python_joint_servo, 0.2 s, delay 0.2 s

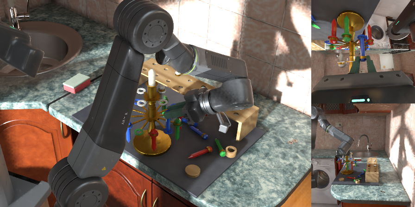R joints 35 33 86 46 100 45, 412 -109 207, 0 86 -51, -100 -1 -2, 20. Torso joints 496. Base. Camera -538 -454 996, 74 30 -60, 38 -92 0
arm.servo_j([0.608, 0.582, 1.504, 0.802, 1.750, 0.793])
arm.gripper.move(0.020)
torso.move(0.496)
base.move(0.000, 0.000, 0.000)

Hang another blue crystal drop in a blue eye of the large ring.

arm.servo_j([0.606, 0.664, 1.534, 0.791, 1.670, 0.714])
arm.gripper.move(0.000)
